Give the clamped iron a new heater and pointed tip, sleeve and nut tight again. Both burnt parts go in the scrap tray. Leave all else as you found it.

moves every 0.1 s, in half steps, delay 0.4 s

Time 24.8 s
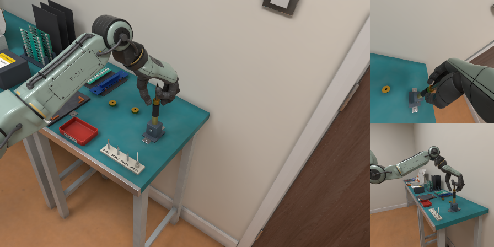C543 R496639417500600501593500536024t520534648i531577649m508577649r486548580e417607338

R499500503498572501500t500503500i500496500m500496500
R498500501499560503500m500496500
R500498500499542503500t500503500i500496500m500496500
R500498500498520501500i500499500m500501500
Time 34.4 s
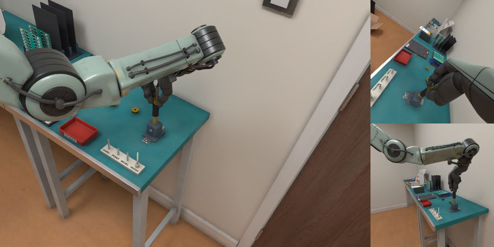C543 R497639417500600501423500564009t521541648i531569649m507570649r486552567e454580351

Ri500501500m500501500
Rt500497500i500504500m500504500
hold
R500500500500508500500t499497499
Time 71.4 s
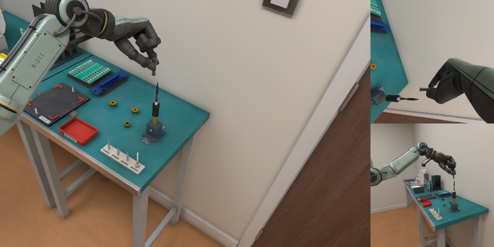C543 R490613426567574490529487595000t519545648i522568650m508554576r487551568e408610336

R499608498
R499604498
R499592498
R499578498
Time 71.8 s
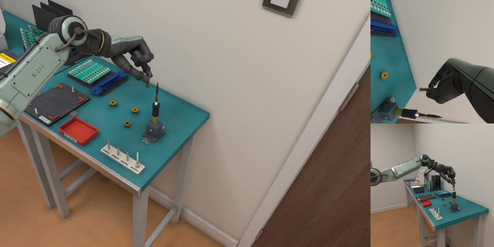C543 R487633433567574490530486595000t519545648i522568650m508554576r487551568e405610335

R499556498
R499536498
R499526498
R500520500t501506498i501494498r500501500
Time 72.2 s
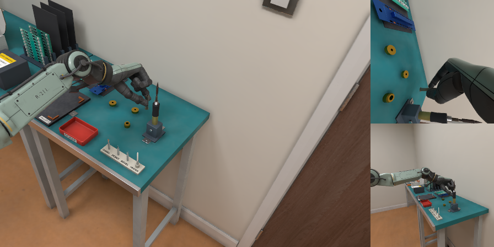C543 R487655433567573490529486595000t519545648i522568650m508554576r487551568e404611333

R502512499t500502499i500498499
Rt500499500i500501500r500499500
Rr500499500
Rt500499500i500501500
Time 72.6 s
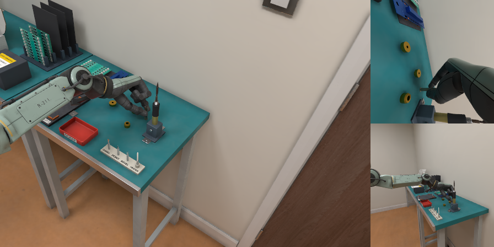C543 R487665433567574490529486595000t519545648i522568650m508554576r487551568e404611333

Ri500501500
Rt500497500i499503500
Rt500494500i499507500m500499503r500499503
Ri499506500m500500505r500499506
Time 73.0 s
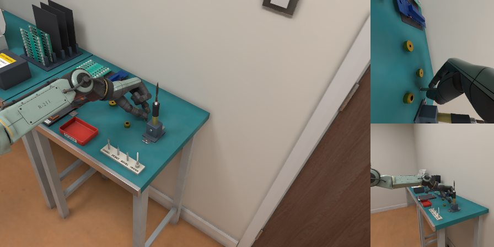C543 R487666433567574490529486595000t519543649i522569650m508554576r487550568e404611333

Rm500497507r500498509
Ri500501500m500499508r500499507
Rm500500505r500500506
Rm500501505r500500503
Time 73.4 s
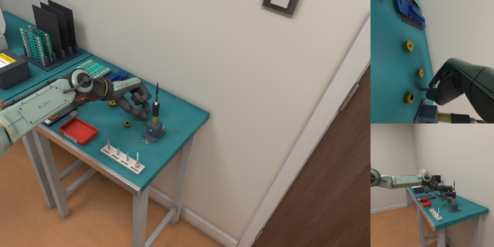C543 R487666433567574490529486595003t519540649i521572650m508553576r487550568e404611333

Rr500500502
Rm500500503
Rm500500502
hold
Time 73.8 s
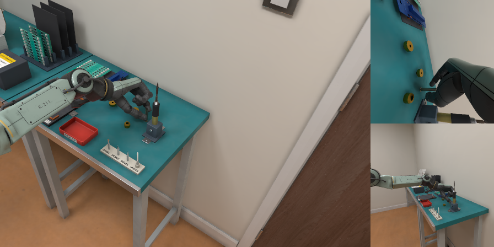C543 R487666433567574490529486595008t519537649i521576650m508552585r487548577e404611333

R498496501
R494478502
R488458502499500496500
R485444493497502486500
R483442481493504475500
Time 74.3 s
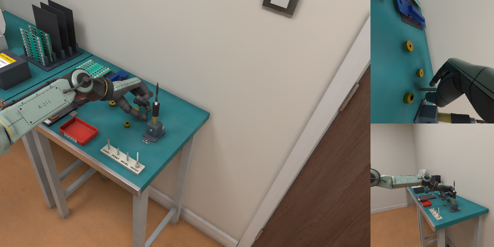C543 R487666433567574490529486595008t519537649i521576650m508552589r487548579e404611333

R481446477493506468500
R483448476492506465500
R485452476492506465500
R491454474492508465500
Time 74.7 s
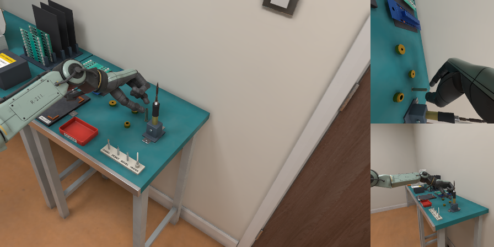C543 R485656432572569489529485595008t519537649i521576650m508552589r487548579e402612331

R510456469493506467500
R532462465494506470500
R545478472495504480500
R546492480
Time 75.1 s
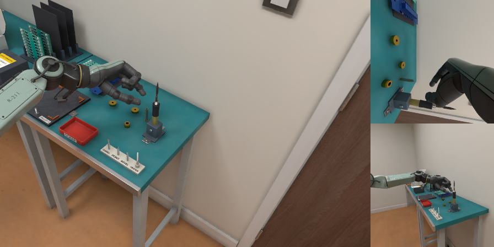C543 R482644426586547482529483594008t519537649i521576650m508552589r487548579e398613326

R538498487
R527500493
R515500495
hold
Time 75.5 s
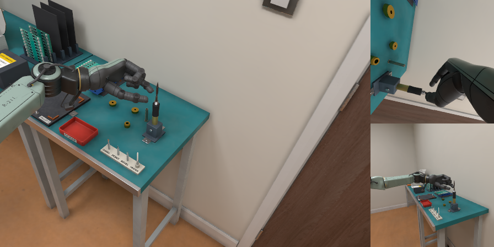C543 R489636420593531478529481594008t519537649i521576650m508552589r487548579e397614323

R500500500
hold
Rt500501500i500498500
Rt501505500i501494500
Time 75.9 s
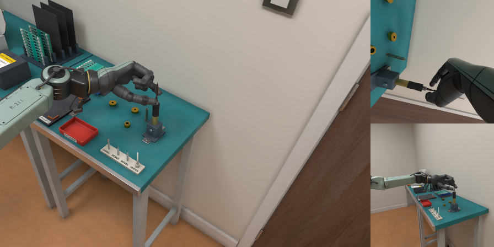C543 R494636418593531478529481594008t519537649i521576650m508552589r487548579e398614323

hold
Rt500504500i500494500
Rt500504500i500494500
Rt500504500i501494500
Rt500504500i501494500
Rt500504500i501495500
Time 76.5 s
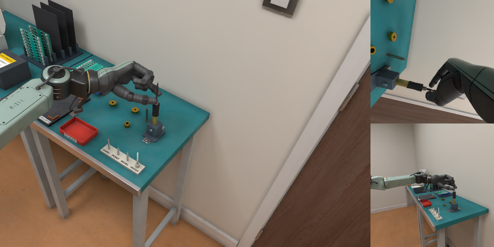C543 R494636418593531478529481594003t519540649i522572650m508552589r487548579e398614323

Rt500503499i500495498
Rt501506498i501492497m500500497r500500497
R500498500t501508497i501491496m500500496r500500496
R500486500
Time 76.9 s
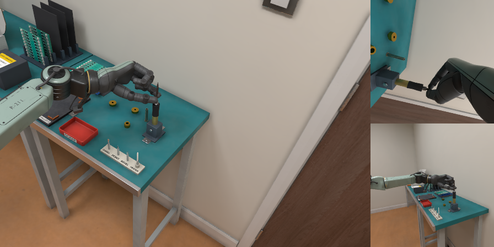C543 R494636418593531478529481594000t520544649i522566651m508552589r487548579e398614323

R498472501t501510497i502491497m500500496r500500497
R489460499502500506500m500500496r500500497
R478456497504500511500m500500496r500500497
R458472495507500521500m500500496r500501497
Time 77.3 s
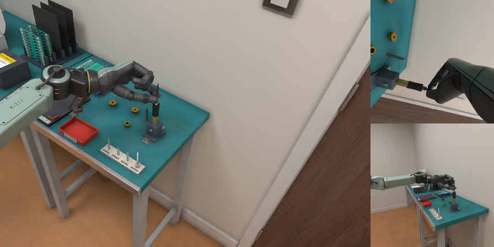C543 R494636418593531478529481594000t520544649i522564650m508552587r487548577e398614323

R441494495510502530500m500500496r500501497
R435506495512502534500
R435508495512502536500i501491497m500501497r500501497
R437508494512502536500
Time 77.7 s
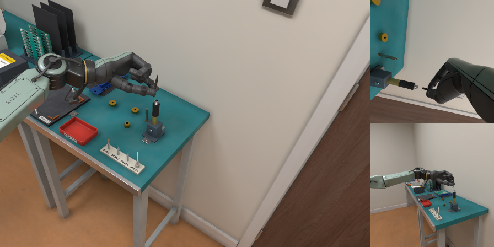C543 R492629418591535478529481594000t519545648i523564650m508552582r487548573e397614322

R436510493512502536500
R438512492512502536500t502509497m500501499r499502499
R439510494512502536500
R437510494512502536500
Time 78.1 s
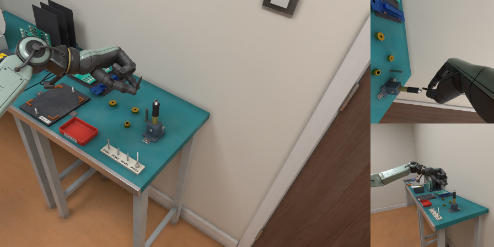C543 R477629417580558482535481592000t519545648i523564650m508552578r487550570e395615319

R439512494511502537500
R440514493511502537500
R442518492512502536500
R449524492512502536500
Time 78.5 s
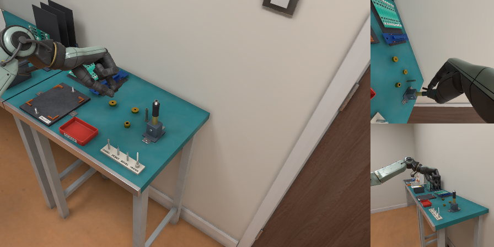C543 R462632416561578488540482590000t520545648i523564650m508554576r486552568e393615315

R455532492512502536500
R462542494512502536500
R471552495512502536500
R482560496512502534500
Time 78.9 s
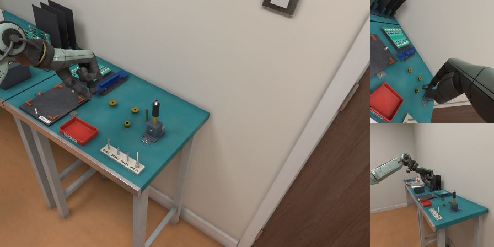C543 R448636415538592496545486588000t520545648i523564650m508554576r486552568e392615311

R490566497511502532500
R497560497509500525500
R501546497508500516500
R502524499505502509500
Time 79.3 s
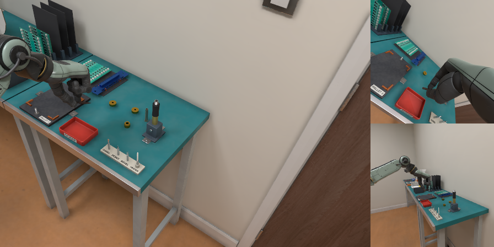C543 R438645414512599505549490586000t520545648i523564650m508554576r486552568e391615306

hold
R499500498500500500500
hold
R500502500
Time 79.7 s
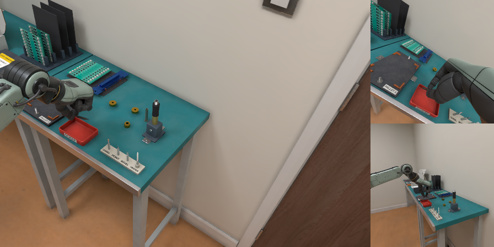C543 R436658414492599511551494586000t520545648i523564650m508554576r486552568e389615303

R499518498500498500500
R498534494
R498540494500498500500
R499538498
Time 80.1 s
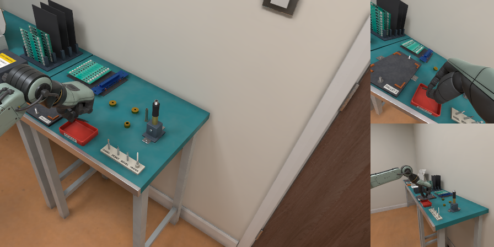C543 R436659414491599512552494585000t520545648i523564650m508554576r486552568e389615303

R500530500
R500522500t502507498i501493498
R500512500t500502499i500498499
Rt500499500i500501500
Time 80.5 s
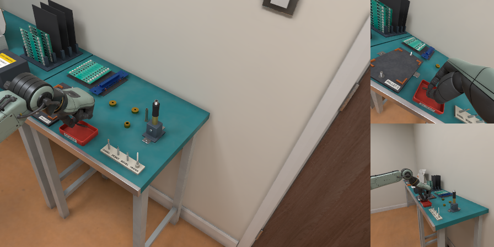C543 R435665413491599512551495586000t520545648i523564650m508554576r486552568e388615302

hold
Rt500499500i500501500
Rt500499500
Rt500497500i500503500
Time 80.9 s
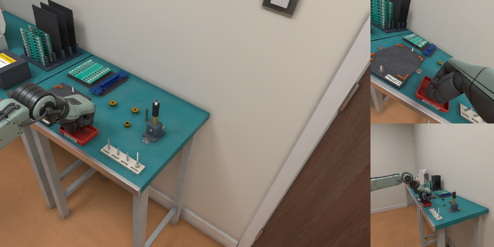C543 R435670413491599512551494586000t520545648i523565651m508554576r486552568e388615302

Rt500494500i499506500m500499503r500498503
Rm500497505r501497507
Rt500495501m500499509r501497508
Rm500501506r501498508
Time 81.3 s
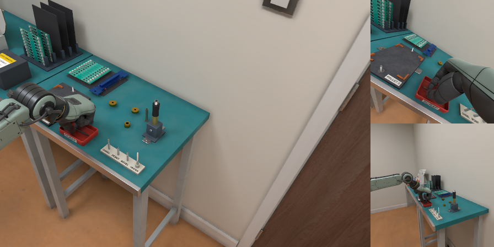C543 R435670413491599512551494586000t520543648i522566651m508554576r486552568e388615302

Rm500500504
Rt500498500m500500503r500500503
Rm500500503
Rr500500501
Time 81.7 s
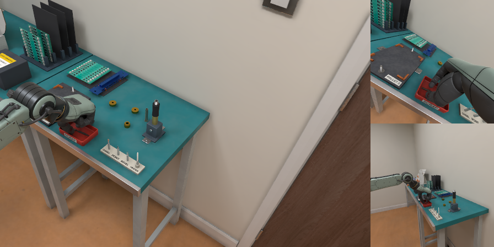C543 R435670413491599512551494586004t520538648i522572651m508552581r487549574e388615302

R500498500m499500503
R500480500
R500458500499500498500
R498438501494502489500t500502500
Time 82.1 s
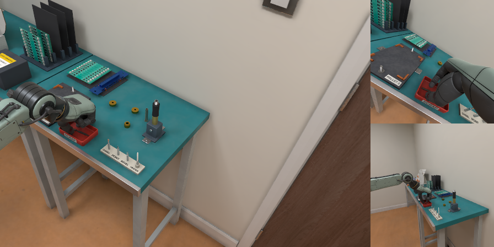C543 R435670413491599512551494586005t520538649i522572651m508552587r487548579e388615302

R498426501491504480500t500503500
R509426495489504474500t500503500
R523434488486504471500t500499500i499502499
R542454475485504469500t500499500
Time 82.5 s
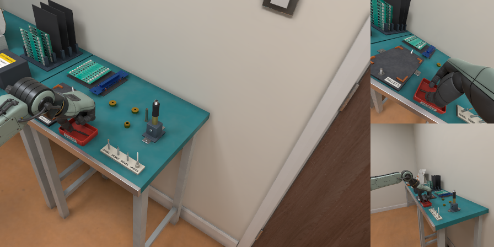C543 R435666413491599512551494586007t519536649i522572651m508552589r487548579e388615302

R562474464484504467500
R573492455485504469500i500502500
R578498452488504470500
R580502451488504470500
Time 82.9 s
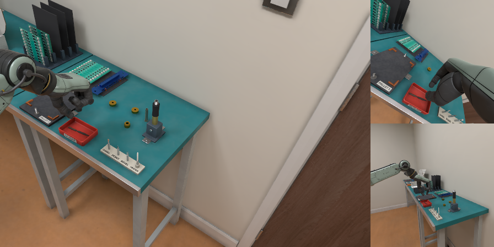C543 R438650411510599503552492585004t520539649i521572650m507552589r487548579e389615303

R583504452485504469500
R582504450485506469500
R580506451487506469500
R578514452488504470500
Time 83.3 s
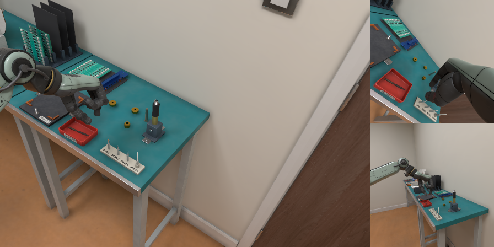C543 R455647401532594493552488584006t520538649i521574650m507552590r487548579e389615302

R573526455488504472500
R551552470491502480500
R526574485494500489500
R509568495
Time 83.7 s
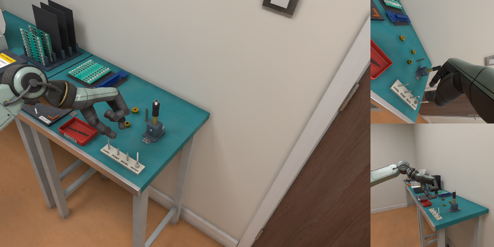C543 R474647390552583482553485584006t520538649i521574650m507552590r487548579e387615300

R502552499
R500540500
R498530501
R498516501
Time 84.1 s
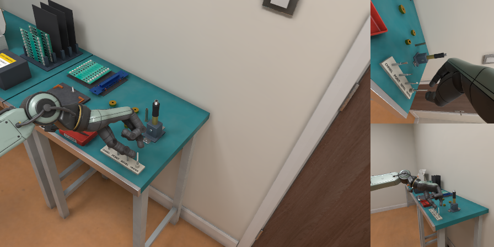C543 R486657383563574475552484584006t520538649i521574650m507552590r487548579e386615300

R500506500
hold
hold
R497500499
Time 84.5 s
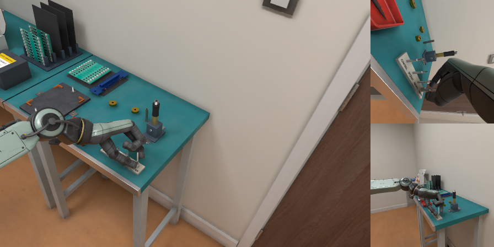C543 R486666382563573475552483584006t520538649i521574650m507552590r487548579e386615300

Rt500502500
Rt500505500i500497500
hold
Rt500504500
Rt500504500i500497500
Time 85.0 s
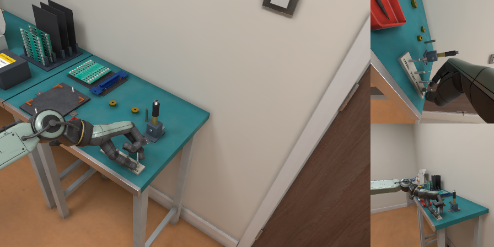C543 R486667382563573475552483584006t520538649i521574650m507552590r487548579e386615300

Rt500504500i500497500
Rt499504500i500497500
Rt500504500i501496500
Rt500502500
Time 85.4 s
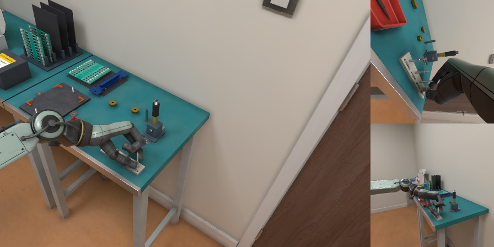C543 R486667382563573475552483584000t520543649i521572650m507552590r487548579e386615300

Rt500502499i500498499
R500498500t501505498i500497498m501500497r500500497
R500486500m501500496r500500496
R500472500t501506498i501496499
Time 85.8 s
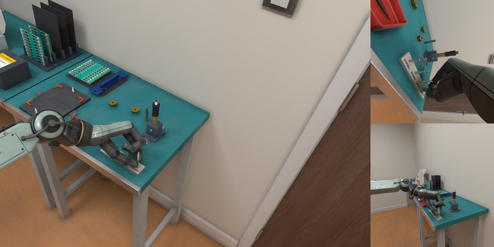C543 R486667382563573475552483584000t519546649i522569650m507552590r487548579e386615300

R500456500m500500496r500500496
R500442500i501495499m500500496
R500422500500496500500t500504499m500500496r500501497
R501406502500492500500
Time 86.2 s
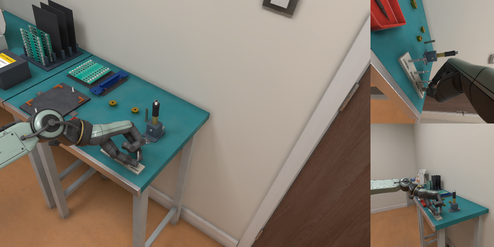C543 R486665382563573475552483584000t520547648i522568649m508552587r487548577e386615300

R503402509500490500500m500500498r500501498
R508406523500488500500
R513420549500486500500
R518438570499486498500
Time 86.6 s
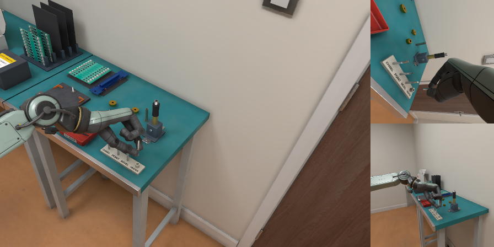C543 R486652383564574477551483585000t520548648i522568650m508553582r487548573e385615299

R523462585499486498500
R523482591500486500500
R524494593501486502500
R522502588501488502500
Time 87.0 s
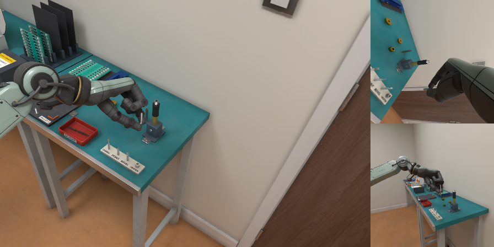C543 R487632388566574483542483589000t519547648i522568650m508553581r487549571e389615304

R517516560502492499500
R509526531502496499500
R502520512
hold
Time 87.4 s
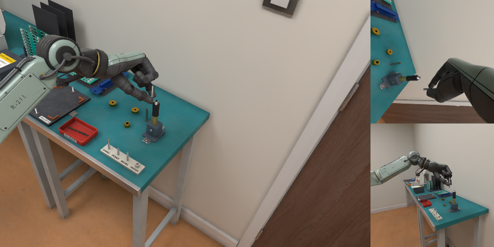C543 R492627408567573489533483593000t519547648i522568650m508553581r487549571e400614319

Rt501505499i500496499r499501500
hold
R500502500
R499510498
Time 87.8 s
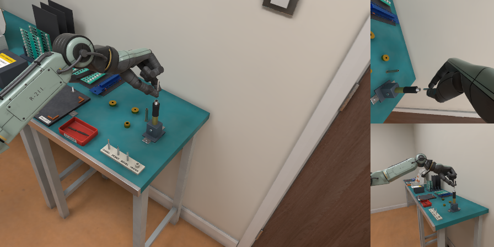C543 R495630418568573492529483594000t519547648i522568650m508553581r487549571e403613324

R501516496
R501516497
R500512500
hold
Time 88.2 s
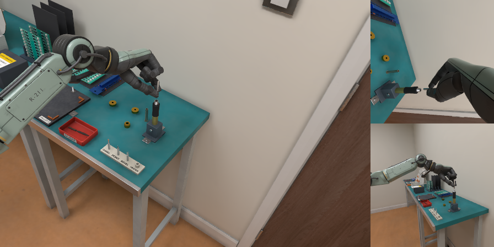C543 R495631418568573492529483594000t520547649i522568650m508553581r486550571e403613324

hold
R500500500
hold
R500502500
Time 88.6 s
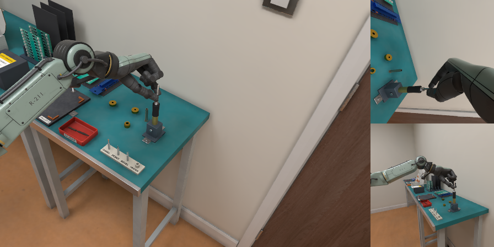C543 R495634417567573492529483594000t520547649i522568650m508553581r486550571e402613323

R500508500
R500512500t501504499i500496499
R500510500t500501500i500499500
Rt500499500i500501500
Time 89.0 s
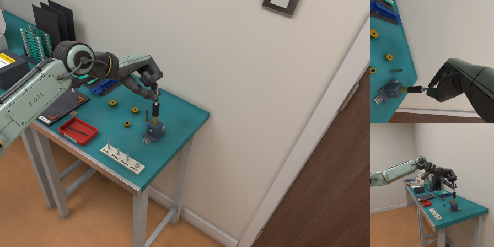C543 R495634417568573492529483594000t520547649i522568650m508553581r486550571e402613323

hold
Rt500499500i500501500
R500500500i500501500
Rt500497500i499503500
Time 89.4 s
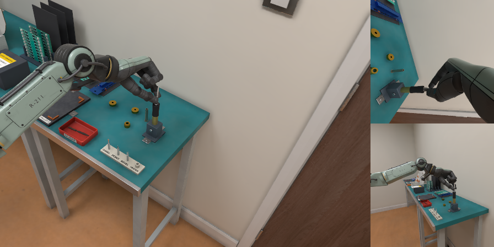C543 R495636417568573492529483594000t519547649i522569650m508553581r486550571e402613323

Rt500492500i499506500m500500503r500499502
Rr500499505
Rr500499506
Ri500501500m500500503r501499506
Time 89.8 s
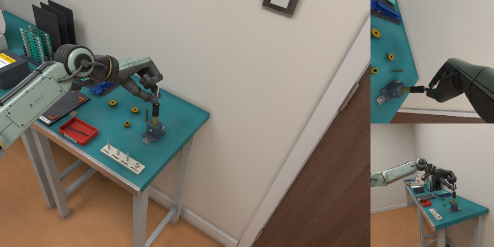C543 R495636417568573492529483594000t519546649i522570650m508553581r486550571e402613323

hold
Ri500499500m499500503
Rm499500503r500500501
hold
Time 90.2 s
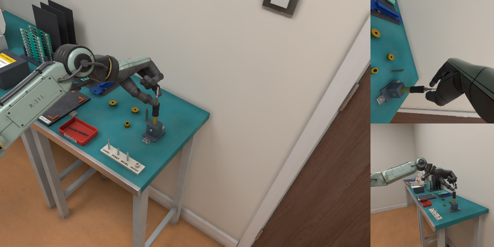C543 R495636417568573492529483594007t519538649i521575650m508553583r486549576e402613323

Rm500500503
hold
R498500501
R480500505
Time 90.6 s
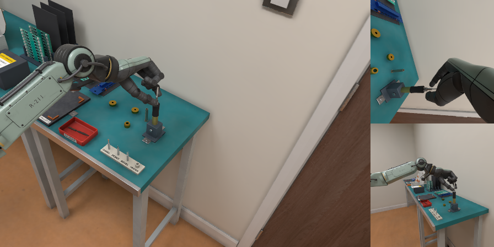C543 R495636417568573492529483594006t519538649i521575650m508552587r487548579e402613323

R457500511
R438508492500506500500
R431520460500514500500
R437528435500518500500
